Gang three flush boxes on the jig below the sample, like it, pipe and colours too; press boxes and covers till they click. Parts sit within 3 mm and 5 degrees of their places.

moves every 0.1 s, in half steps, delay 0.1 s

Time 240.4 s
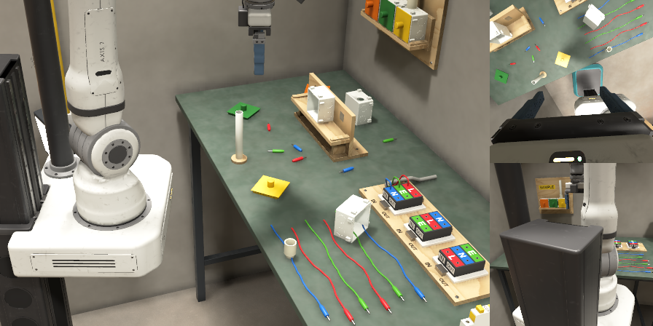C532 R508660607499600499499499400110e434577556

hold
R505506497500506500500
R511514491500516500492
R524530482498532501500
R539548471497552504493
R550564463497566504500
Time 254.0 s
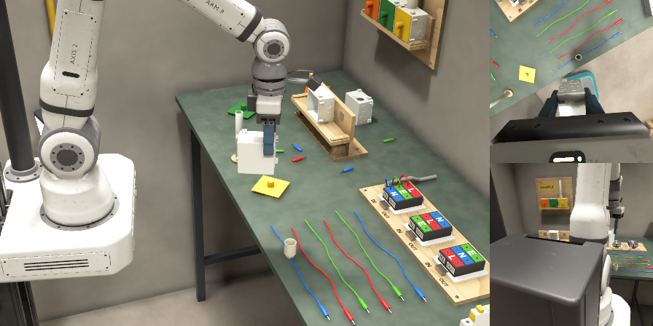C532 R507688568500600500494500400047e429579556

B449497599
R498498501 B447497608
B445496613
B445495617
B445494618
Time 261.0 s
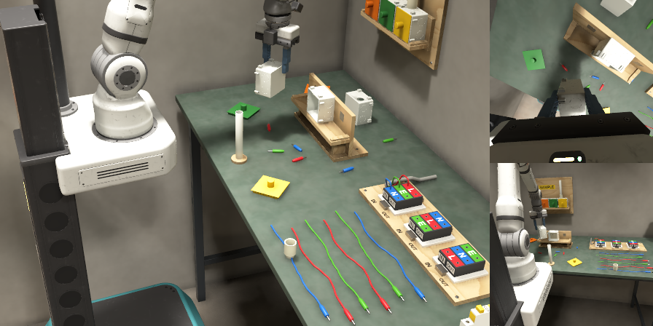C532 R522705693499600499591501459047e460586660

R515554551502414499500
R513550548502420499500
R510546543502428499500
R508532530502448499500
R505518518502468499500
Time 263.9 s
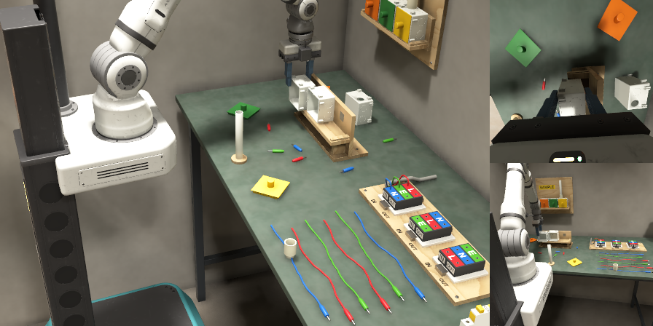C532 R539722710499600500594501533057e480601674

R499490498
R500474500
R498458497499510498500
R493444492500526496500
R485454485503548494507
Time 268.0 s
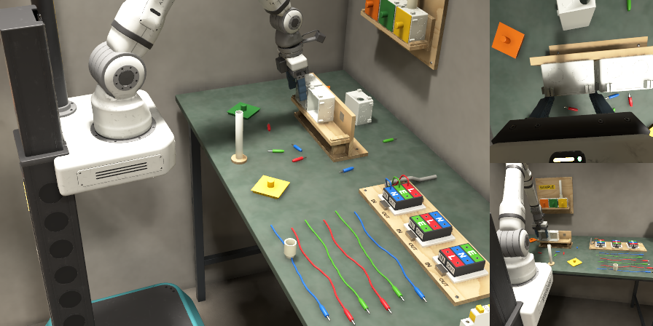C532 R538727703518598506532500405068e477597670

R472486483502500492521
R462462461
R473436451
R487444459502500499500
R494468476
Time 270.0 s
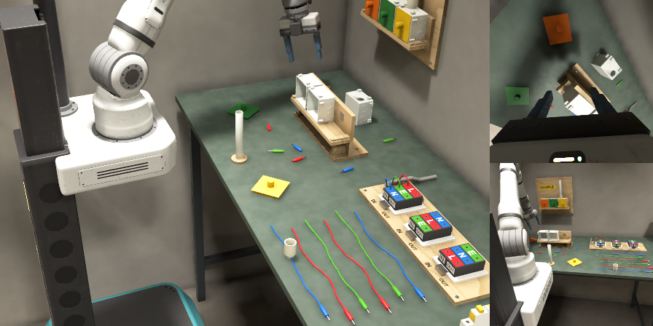C532 R549712729521596482596476483073e478606687

R599548541448438509500
R607556502442446512500
R599556468448458513500
R583550447455472514500
R557534450469484510500
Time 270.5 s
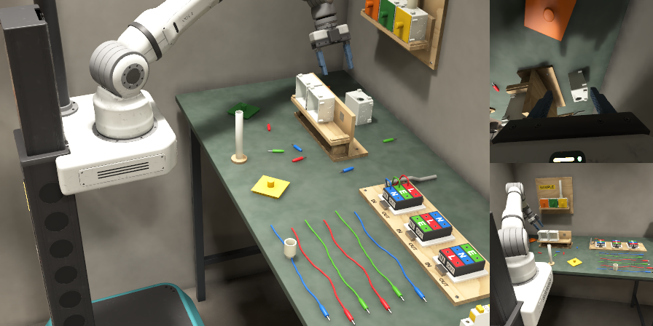C532 R575726729524583449593495536073e495642702

R534522467482492505500
R516508484
R506502494497498499500
hold
hold
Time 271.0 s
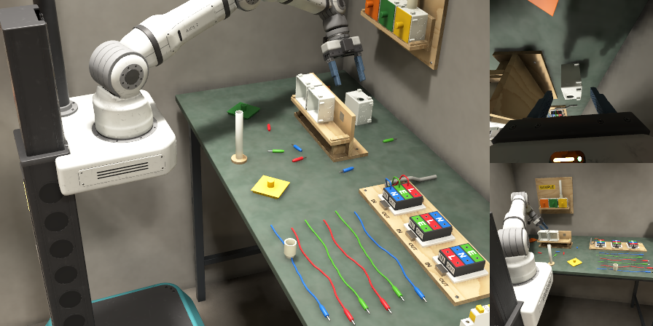C532 R579729724524579443592501540073e498649702

hold
R503504494502500499496
R507512487
R508522482500502500495
R509530479500502500495
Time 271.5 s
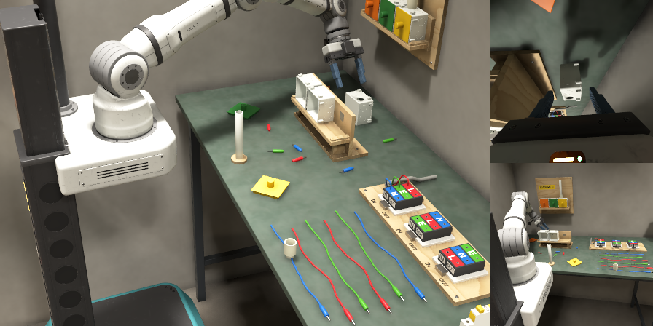C532 R580732722524579444592500540068e499649701

R511530478
R511526478500500500495
R505518484
R502512492
R501504497
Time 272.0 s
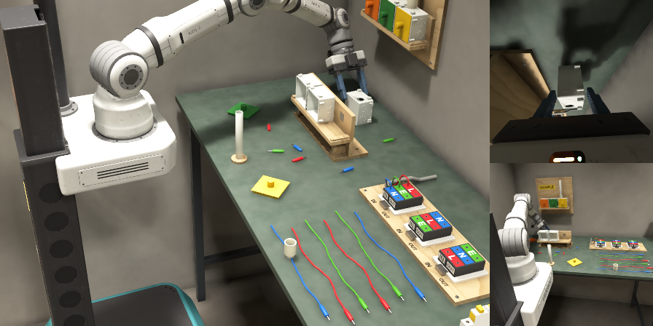C532 R582738717524579443592500539059e502651699

hold
R500500500500500500495
hold
R500500500500500500495
hold
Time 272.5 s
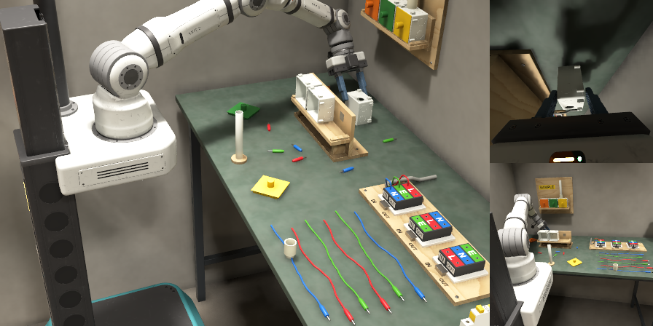C532 R583738717524579443592500539049e502652699

R499498498500500500495
hold
R500498500
hold
R500500500500500500495
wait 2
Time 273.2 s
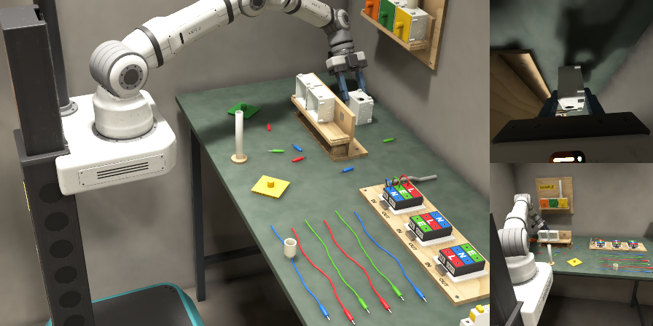C532 R583738717524579444592500539048e502652699

R498488497500496500500
R494474494500488500500
R486446483497472502500
R477420471491454505500
R469398460486436508500
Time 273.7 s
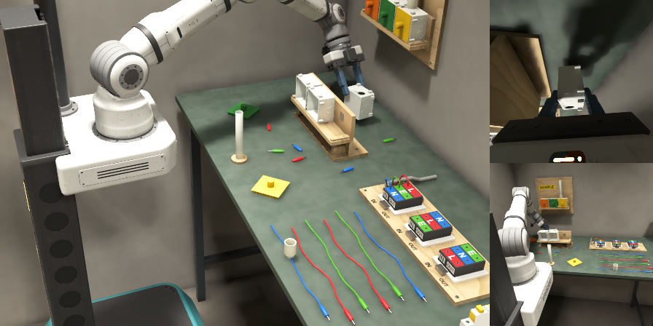C532 R580728713534578447582503558048e496634695

R460390453481424511500
R454388450480420509500
R454392450483422507500
R453400448492440502500
R453410448505464497500
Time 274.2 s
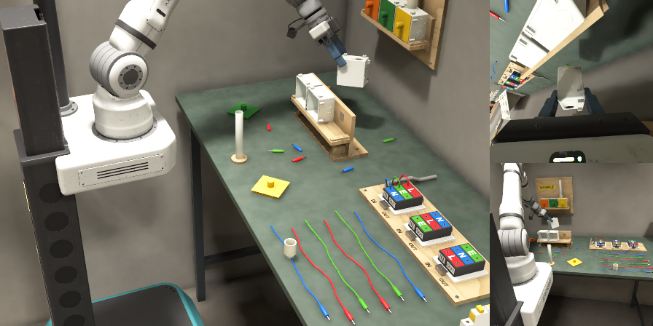C532 R568698701559575470525517595048e474597675

R453430448525500495500
R456448446541532495500
R464470451549554498500
R470484459552566499500
R474496466550572500500
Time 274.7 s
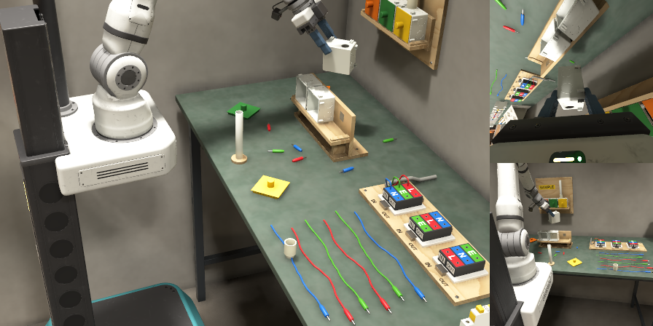C532 R557686688557580481553482583048e458585660

R477500471549572502500
R480504472548572503500
R481504474545574502500
R482506476543576503500
R480508477543576503500
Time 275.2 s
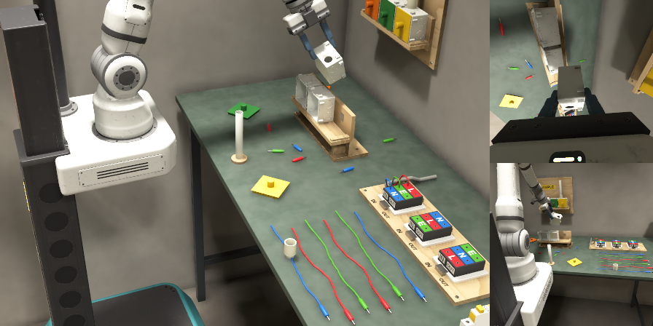C532 R551687680543589484590459515048e456583655

R482506476541576504500
R482506476538576506500
R481506478536578507500
R482506480536578507500
R481504478535578510500
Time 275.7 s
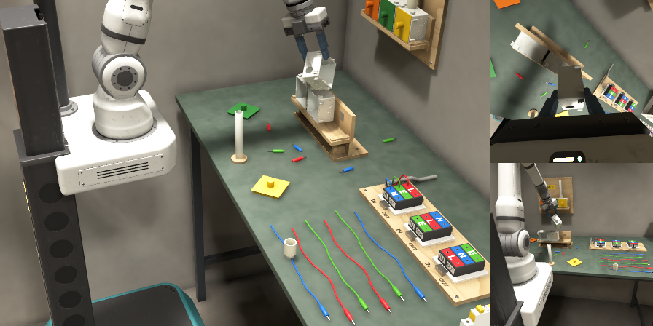C532 R546689674529595491573472437048e456583652

R481506478534578511500
R484506479534580511500
R484506479532580512500
R481504478531578515500
R482504480529578516500
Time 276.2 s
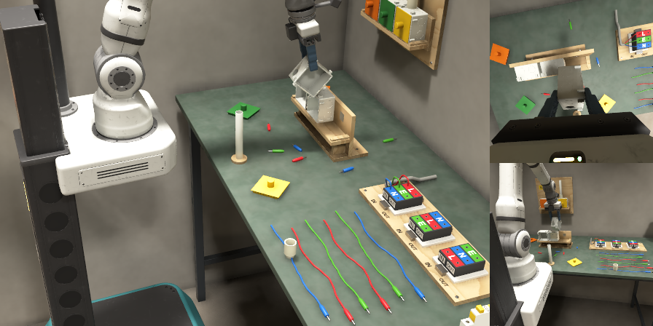C532 R541690669516599505509503400048e455582647

R485504481528580517500
R485504481527580519500
R485506481528578521500
R485508481527578524500
R487510480527578528500
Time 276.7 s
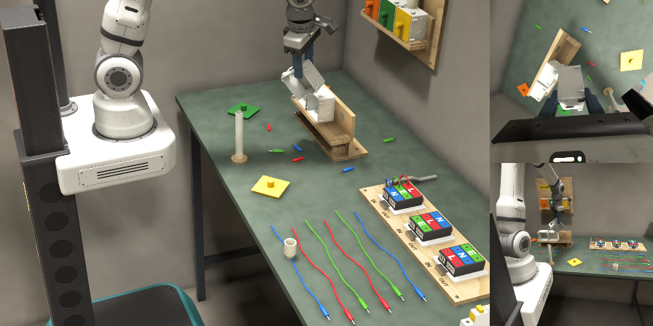C532 R537692664507597522436521426048e456582643

R491514480528576530500
R495522478529574532500
R499532478528572535500
R512556477530554538500
R528578480531530535500
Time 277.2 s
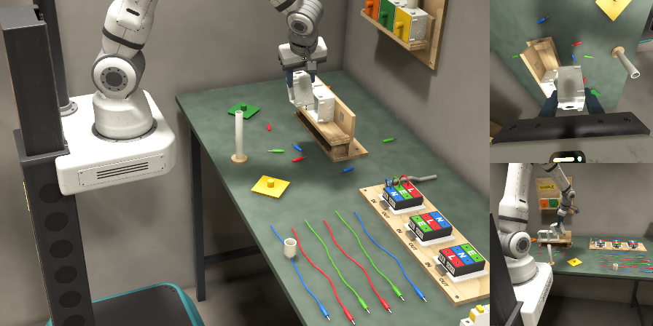C532 R536700658499589546401505487048e467587637

R541590487526496522500
R542588493520466507500
R533566498512464498500
R520540498509476495500
R506516499504488495500
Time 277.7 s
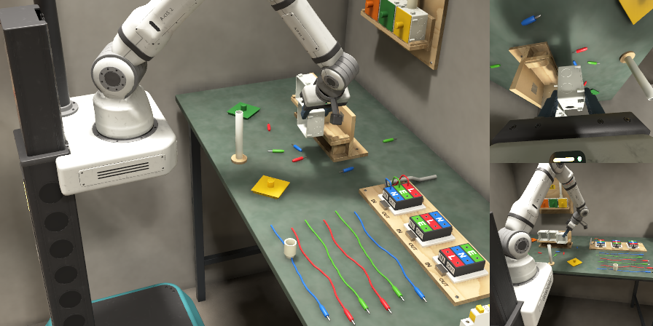C532 R546720656481579558405499470048e493605630

R502504499
hold
hold
hold
R505500502501498502500
R512502505
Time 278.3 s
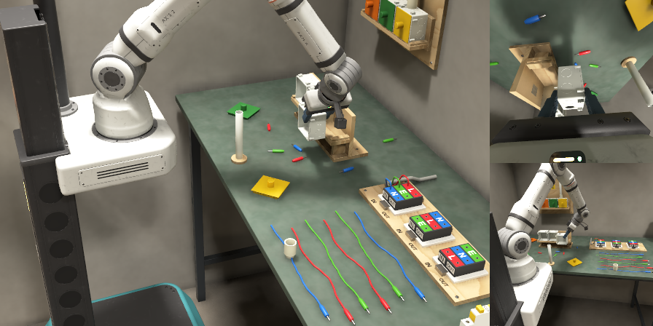C532 R546720656481579558405501468048e494606630

R521504509499498503500
R530502513499496503500
R534502516
R533502514
R525500509
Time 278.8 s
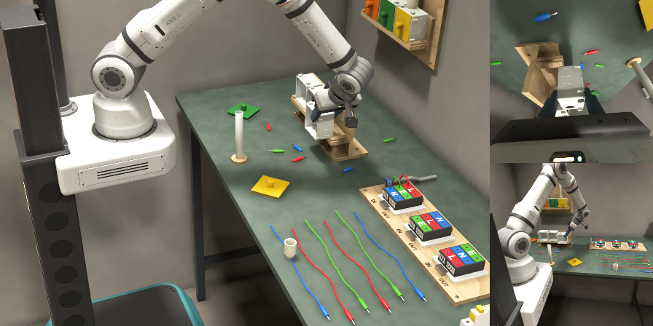C532 R553721659477579558406498466048e499611632

R516498505
R508498502
hold
R500500500
hold
R500500500500500500510
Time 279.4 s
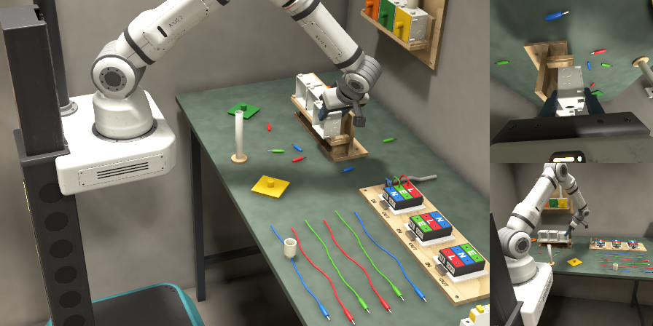C532 R556721660478579558406499466048e501612632

R500500500500500500509
hold
hold
R497496499
R500486500
R500472500499498498500
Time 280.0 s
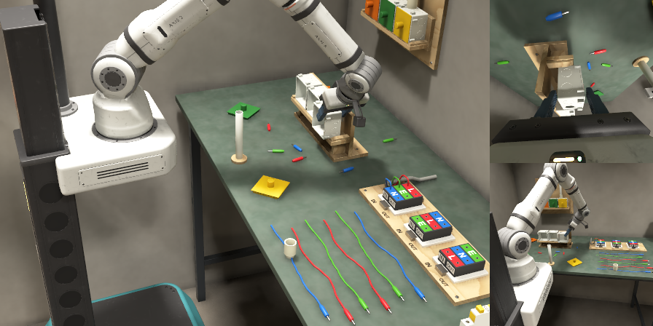C532 R556721660478579558406499466057e500612632

R496456500495490491500
R487448501491480480506
R476466502485462465500
R468492500476446454510
R466504501475438450500
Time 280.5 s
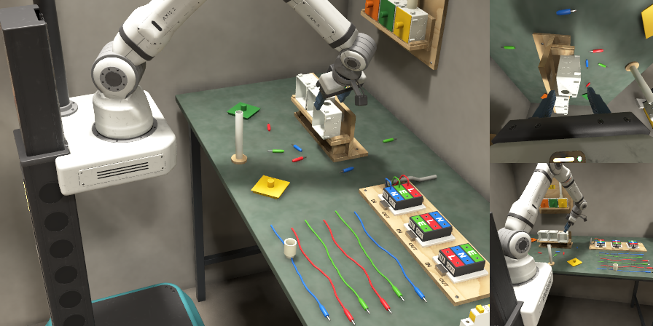C532 R553712660483587546417513446067e488600638

R465504499475434452500
R465504499476432456500
R466504501475430459500
R471506502476428461500
R475508500476428465503
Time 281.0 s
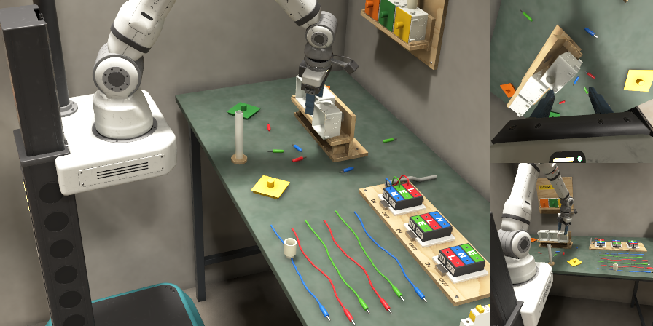C532 R544713660503598519475519405067e473590644

R483516498476434470500
R490520499481442474500
R496518497486458483500
R498512497490476490500
R499506498495488496500
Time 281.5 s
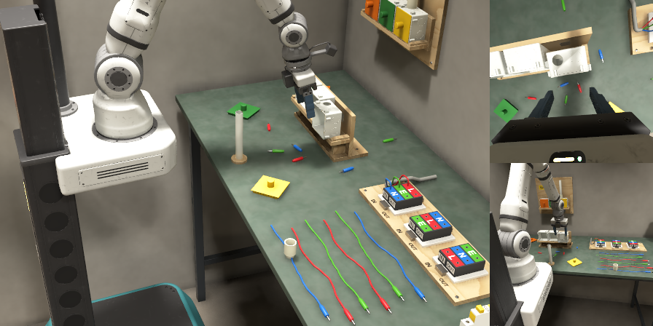C532 R540717660520598508530502404070e470588647

hold
hold
hold
hold
R503506501
R505516502
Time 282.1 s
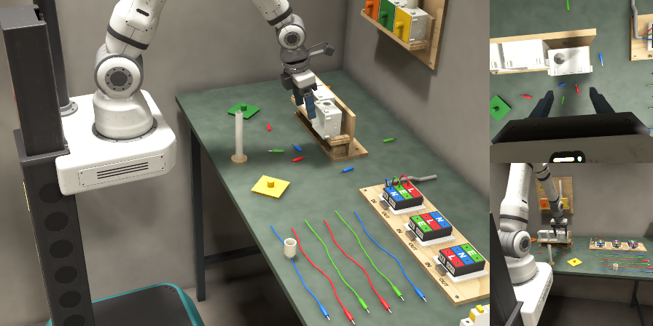C532 R540718660521598508533500406070e470588647

R511532503
R516542505499500498500
R525536509
R535522513
R537510514
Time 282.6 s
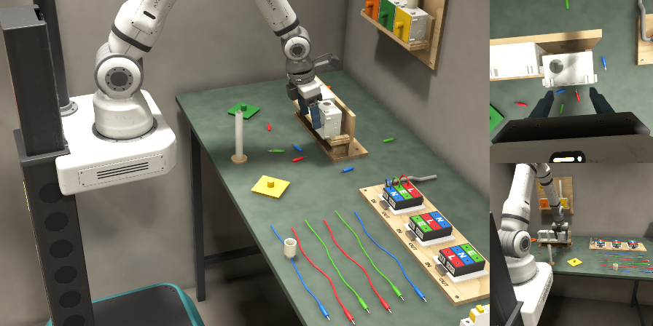C532 R546727661521598507533500406070e479594649

R536502515
R532500512
R525500509
R525498509
R534496511
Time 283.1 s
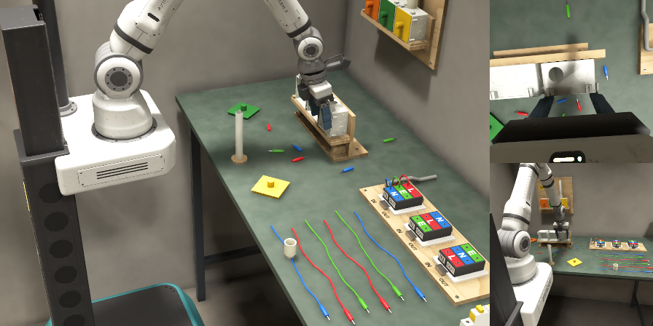C532 R551727664519598507533500405070e484597650

R536496512
R538496511
hold
hold
R530496509
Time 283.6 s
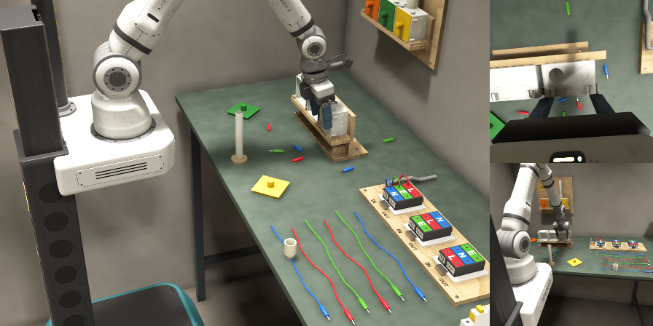C532 R552727664516599506532500405070e485598650

R519496505505500488503
R496492500503500489503
R470484496501500490520
R449462508
R449436519
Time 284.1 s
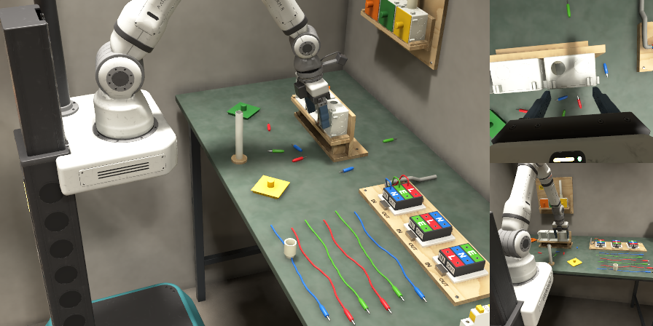C532 R546723664521597507532500405090e477592650

R463444520
R480468513
R492486507501500502500
hold
R498498501
